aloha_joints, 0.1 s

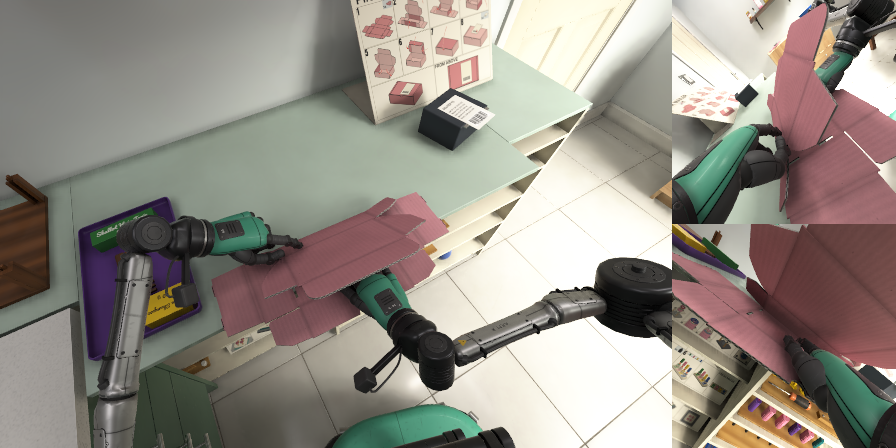R joints 66 21 -93 120 -4 -84 84, 427 92 849, 39 12 -91, 88 25 41, 29, tips 55 104 75, 27 143 97, 4 153 102, -18 144 98, -40 123 85. L joints 41 52 -17 94 96 -85 -54, 509 260 932, 6 -15 -99, -27 95 -16, 0, tips 33 -78 94, 24 -114 120, 6 -40 64, -10 -37 59, -22 -38 54. Torso joints 225. Base. Camera 207 172 1464, 55 -9 -83, -21 -98 -3
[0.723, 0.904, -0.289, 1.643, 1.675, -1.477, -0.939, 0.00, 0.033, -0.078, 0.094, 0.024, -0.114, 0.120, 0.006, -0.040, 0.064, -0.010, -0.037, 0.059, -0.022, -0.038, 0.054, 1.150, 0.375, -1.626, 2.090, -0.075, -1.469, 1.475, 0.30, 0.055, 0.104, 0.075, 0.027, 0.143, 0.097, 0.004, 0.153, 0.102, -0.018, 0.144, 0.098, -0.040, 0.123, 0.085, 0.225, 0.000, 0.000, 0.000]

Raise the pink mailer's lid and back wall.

[0.772, 0.845, -0.286, 1.508, 1.718, -1.499, -1.032, 0.00, 0.033, -0.078, 0.094, 0.030, -0.108, 0.122, 0.006, -0.041, 0.064, -0.010, -0.037, 0.059, -0.022, -0.038, 0.054, 1.151, 0.371, -1.613, 2.069, -0.006, -1.450, 1.448, 0.15, 0.056, 0.104, 0.074, 0.027, 0.140, 0.101, 0.009, 0.140, 0.115, -0.017, 0.141, 0.101, -0.040, 0.123, 0.085, 0.224, 0.000, 0.000, 0.000]
